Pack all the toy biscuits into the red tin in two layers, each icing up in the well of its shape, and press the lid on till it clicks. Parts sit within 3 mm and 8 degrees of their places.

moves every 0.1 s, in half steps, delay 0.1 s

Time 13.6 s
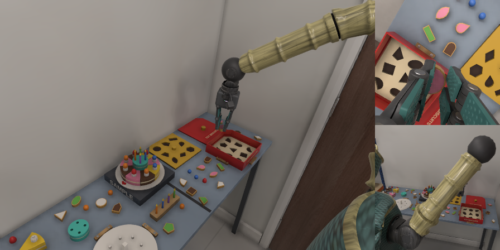C532 R553632469499600500404499529018e645508426

R600558551500482498500e573540526
R600560551500482498500e571542525
R594562547502484498500e563542523
R584562542502484498500
R566552533502484498500
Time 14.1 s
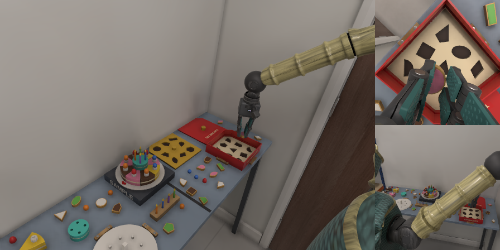C532 R580647483499600499401500512018e665520433

R551544525502486498500
R531530516502492500500e519522511
R516518509500496500500e512516509
Re502506504
hold
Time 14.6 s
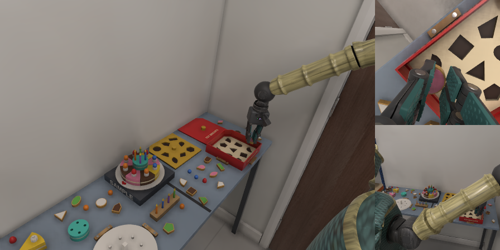C532 R592658489499600500400499502018e673527437

hold
hold
R502512496502494500500
R502522494502490500500
R502524494500490500500
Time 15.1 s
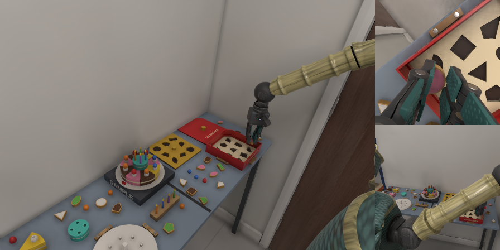C532 R592659489500600500400500500018e672528437

R502524496500492500500e503516512
R502526498e499516512
R500524498500498500500e493512512
R500520498e494508510
R500516498e494508508
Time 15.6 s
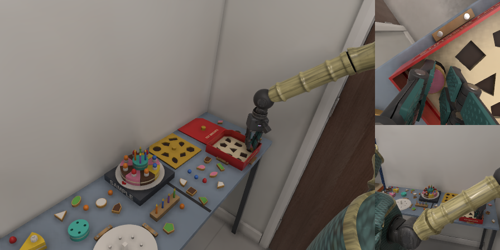C532 R593667488500600500400500494018e672531440

R500512500e496506506
R498510500e496504506
R498506498e498504504
R500504498
hold
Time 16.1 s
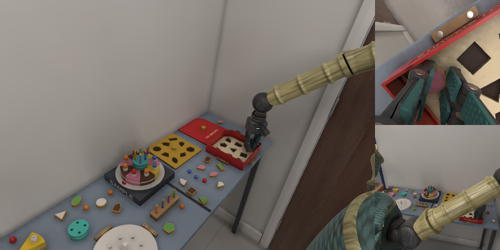C532 R593670488500600500400500494018e670533442

hold
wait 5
R498498498500500500510
R496498500500500500506
hold
hold
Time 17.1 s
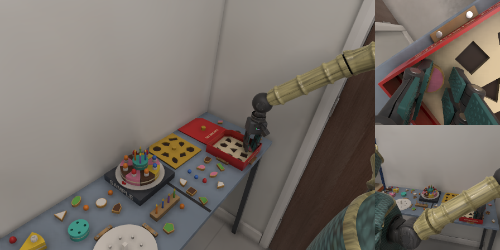C532 R592670488500600500400500494024e670533442

hold
hold
hold
R500486498
R500470498
R498452498e513482481
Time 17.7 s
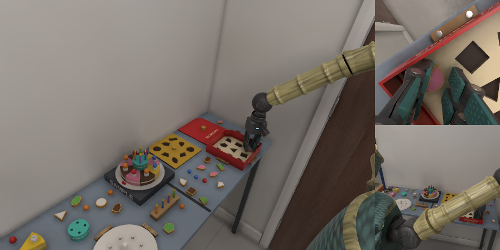C532 R593669488500600500400500494024e671532441

R496442498e517482477
R492454494500498498500e509486484
R485476489500494498519e498492494
R469492478500488500500
R456498466500484500500
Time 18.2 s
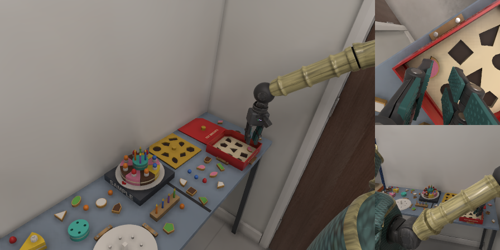C532 R591658487500600500400500492025e673528437

R438498453500482500500e459492510
R427498444500480500500e453492512
R419500436500480500500e441490511
R411500434498480500500e431488511
R407500429498480502500e425488510
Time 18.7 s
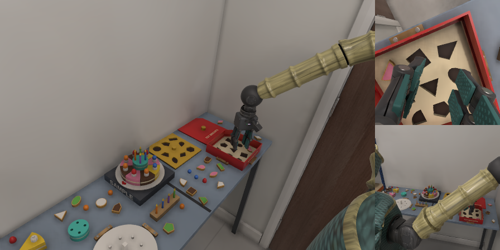C532 R574658474501600501403501475043e661525439

R407500431500480502500e426490506
R411498432500480502500e424490504
R409498431498480502500e420492502
R409500431498480502500e418494500
R409500431500482502500e418498498
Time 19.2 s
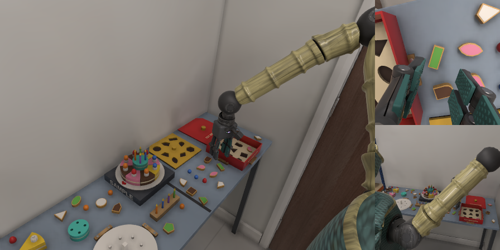C532 R549658455501600500410501457043e638521440

R409498431500480502500e416498496
R411500434498480502500e416500494
R419504438498480502500e422504494
R427508444500480502500e428508494
R440518457500482502500e438514499
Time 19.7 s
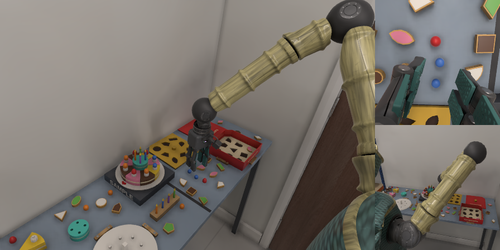C532 R525658437501600500419501441043e614521438

R456526468498486502500e450518504
R473524481498490502500e466514504
R486516491e482510503
R496506498500498502500e494506502
R500502498e500502502
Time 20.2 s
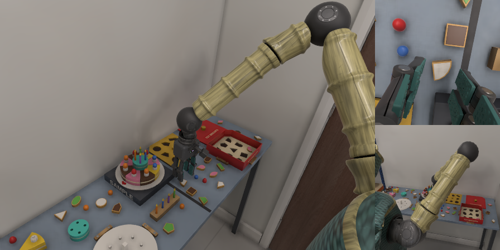C532 R514664430500600500427500432043e602524438

R500500500500500500500
R500500500
hold
R500508498
R500518496500502500500
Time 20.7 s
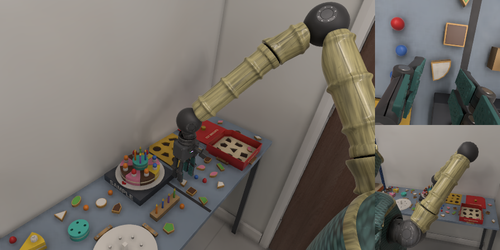C532 R514664429500600500427500432043e601524438

R500522498
R500520500
R500518500
R500516500
R500512498e494508504
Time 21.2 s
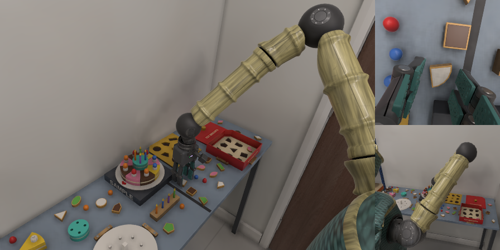C532 R514670429500600500426500432043e598526438

R500508498e498508504
R500504500
hold
R498500498500500500460
R500500498500500500460
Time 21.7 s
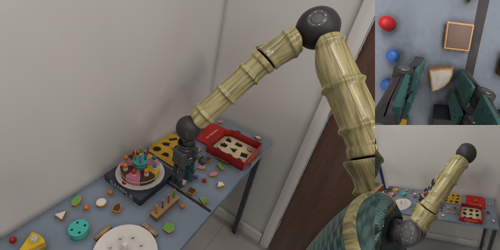C532 R514672429500600500426500432043e597527439

R500500500500500500461
hold
hold
hold
R500486498
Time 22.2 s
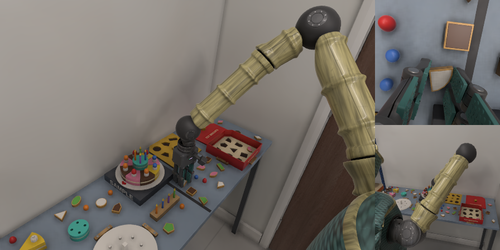C532 R514672429500600500426500432028e597527439

R500470500
R502446500500502500500e532478494
R504434504500508500500e541472488
R509442512500528500500e535470482
R515460521500548498500e525470477
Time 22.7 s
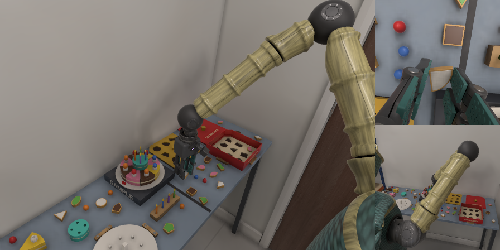C532 R515660430499600500423499436028e603522437

R524480533500564498500e515470475
R534494546500576500500e511472475
R543500558502582500500e513474477
R551500567502584498500e513474477
R555500569500582498500e513476479
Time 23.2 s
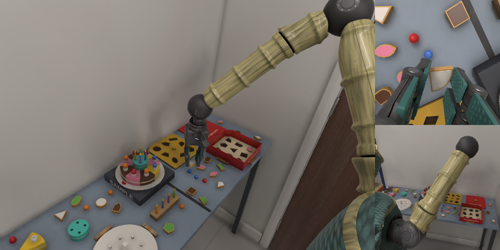C532 R524656442500600500400500499028e609515431

R555498571500582500500e513480481
R555498573502582500500e507482480
R555500573502582498500e501484482
R555500573502582498500e497486484
R557500571502580498500e495490486
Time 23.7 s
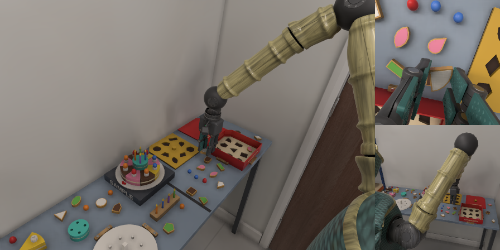C532 R539656462500600500429500570028e612510426

R557498573502582498500
R555500573502582500500
R555500573502582500500e488498495
R555500571500580500500e488502501
R555500571500580500500e482504501
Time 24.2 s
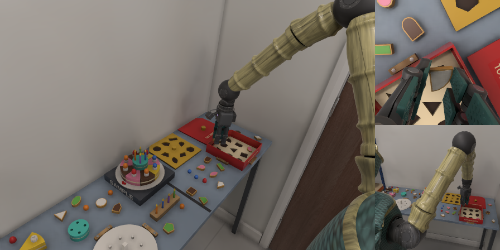C532 R555656482500600500499500600028e611508424

R553500569502582498500e476508501
R549500562502582498500e448506491
R541500556500582498500e409508478
R530508544500576498500e385518474
R523516529502564498500e391526479
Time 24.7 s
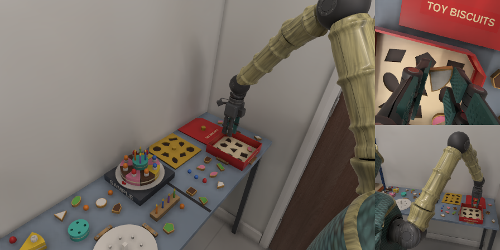C532 R568656499500600499570501572028e599510423

R515518519502542500500e421524486
R508514508502522500500e454518496
R502508502e480508497
R500502500
R500500498500500500500
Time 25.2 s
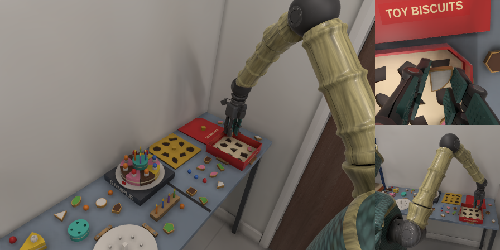C532 R571660503500600500587500550028e582515420

hold
R500502500
R500512500e484510501
R500524498500502500500e472518503
R500530498e478520507
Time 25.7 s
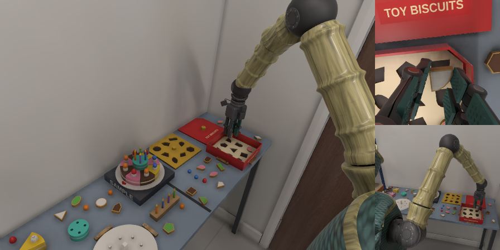C532 R571662503500600500587500550028e580517420

R502528500
R502524500
R500518500
R498512498
R498508498
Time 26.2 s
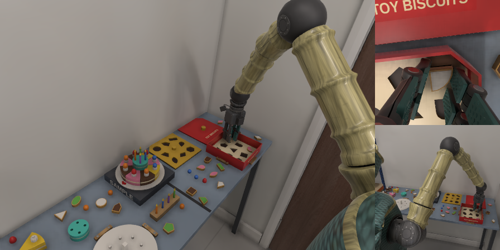C532 R571669503500600500587500549028e577521423

R500506498
R500506500
hold
hold
hold
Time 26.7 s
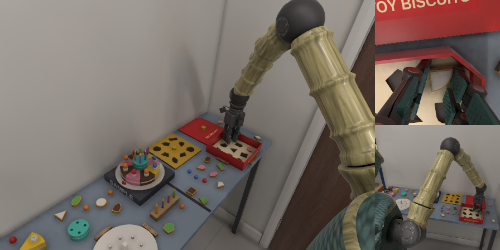C532 R571670503500600500587500549028e577522424

R500498498500500500510
R500498496500500500508
hold
hold
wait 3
R500486500
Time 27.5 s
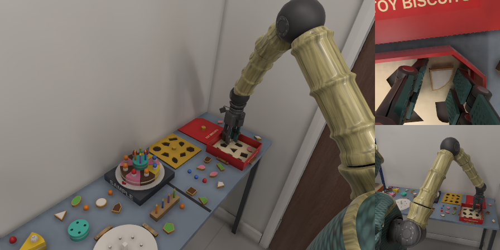C532 R571670503500600500587500549037e577522424

R500470500
R500450498
R500442496
R492454492500496500500
R485476481500490500513
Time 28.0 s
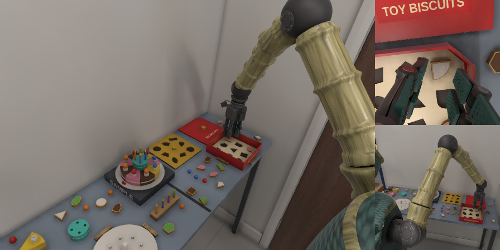C532 R571661503500600500587500549037e577517418

R470490464500484500500
R454496448500478500500e495480470
R441498431500474500500e490478463
R432498419500472500500e482478455
R430498414500472500500
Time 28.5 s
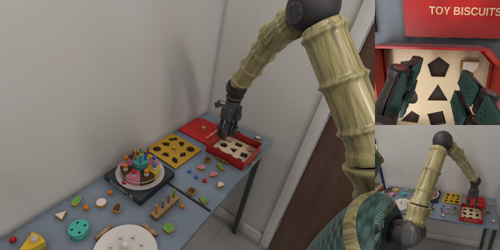C532 R561658491500600501578500563050e576512410

R430500414500470500500
R436500425498472500500
R443502433498474502500
R458510450498478502500
R474520467500484500500
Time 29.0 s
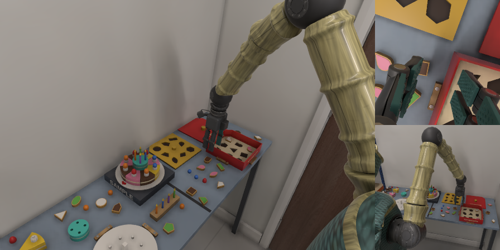C532 R543658470500600501558499581050e570507397

R485530485e495512516
R494536494e499516528
R502530500498500502500e497514522
R500518500e497510514
hold
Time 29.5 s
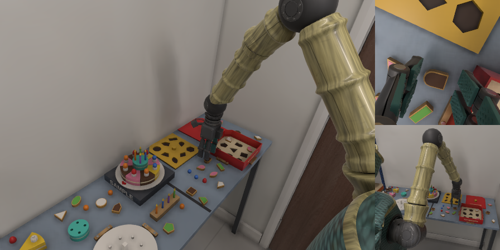C532 R540665466500600500552500585050e567510400

R500502498
hold
hold
R500508500
R500516498
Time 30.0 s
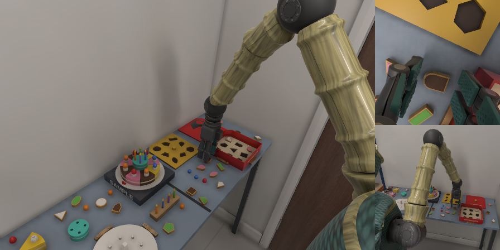C532 R540666466499600500552500585050e567511401

R500520498
R500518500
R500512500
R500506498
R500502498
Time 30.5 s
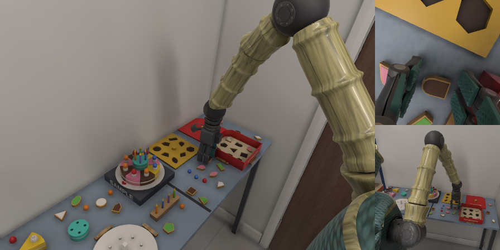C532 R540671465499600500552500585050e566513403

hold
R500500500500500500460
R500500500500500500460
R500500500500500500460
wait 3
R500500500500500500460
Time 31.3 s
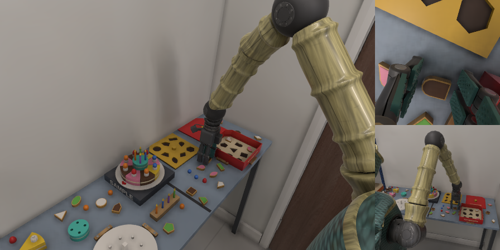C532 R540671465499600500552500585042e566513404

R500500500500500500465
hold
hold
R500486498502500498500
R500470498
R502446500500498500500
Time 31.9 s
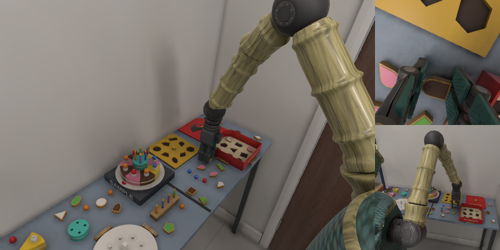C532 R540670465500600501552499585034e565513403

R508432504500492500500
R523440515500472500500e552466495
R539460528500452500500e573474528
R560482545498434500500e591484555
R577496556498424500500e605494571
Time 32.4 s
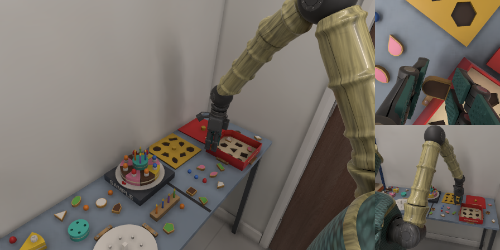C532 R546656470500600501528499596034e577505400

R585500560500418500500e616500576
R587500562502418500500e619508572
R587508564502418500500e619518570
R585520560500420500500e613528570
R574530552500426498500e597534563
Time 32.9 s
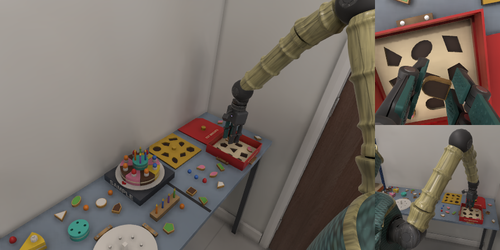C532 R570657487499600500452499588034e609506420

R558536539502436498500
R537528524502456500500
R517516511500478500500
R506506502
hold
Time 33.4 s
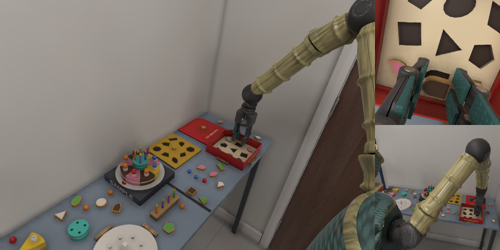C532 R581665495499600499420500560034e627514433

hold
hold
R498500500500498500500
R496504500
R498514498502500500500
R498520498
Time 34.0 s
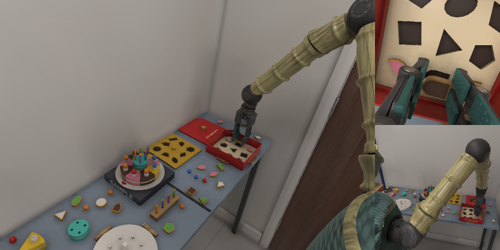C532 R581665495499600499420500560034e627514433

R498518498
R500514500
R500510498
R500508498
R500506498
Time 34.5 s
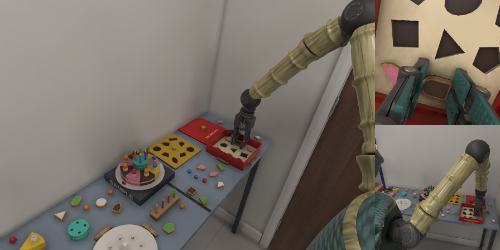C532 R581670494499600500420499560034e625516435

hold
R500500500
hold
hold
R500500500500500500510
hold
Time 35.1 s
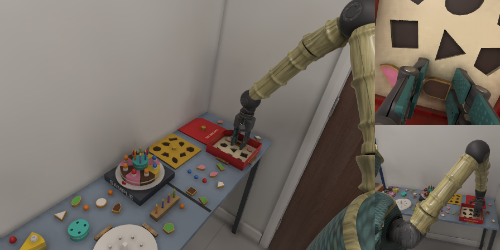C532 R581671494499600500420499560034e624517435

hold
hold
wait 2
R498486498
R498470500500500498500
R498448508500506498500
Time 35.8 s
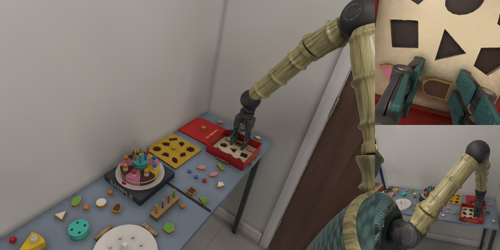C532 R581670495499600500420499560045e624516435

R493438520500512500488e511478479
R486450541500522500500e500494494
R481474563500532500500
R472490587500538500500
R467498599500538500500
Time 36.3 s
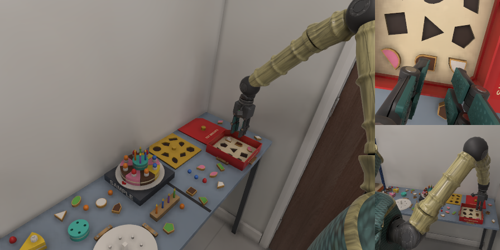C532 R578657503500600500431500572033e624514432

R467500603500538500500e450552542
R467502605502540500500e450558544
R467512603502540500500e448564546
R467522597502538500500e448572546
R474532579502534500500
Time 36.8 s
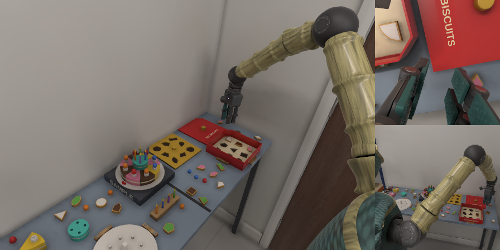C532 R569658531500600500462500592033e610528443

R481536561502530500500
R488528537502522500500
R493518516502512500500
R498506504
hold
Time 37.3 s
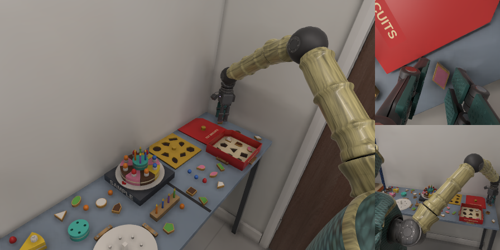C532 R565666546501600499485501599033e600543451

hold
hold
R502504502502498500500
R504508506
R504512506500498502500
